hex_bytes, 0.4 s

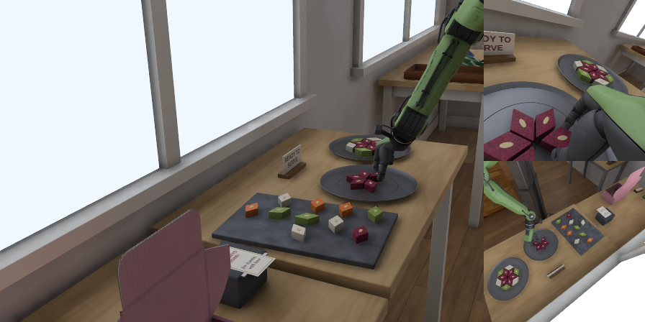R 378 591 1467, -21 98 1, 1 -1 100, 16, tips 15 26 125, 15 69 126, 7 44 67, -10 41 59. Base. Camera 622, -2 34 94, 100 5 0

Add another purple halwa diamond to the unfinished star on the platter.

7F27F783A80E7FA7F4CFD7F47948117FF876811800800800800800800800800800
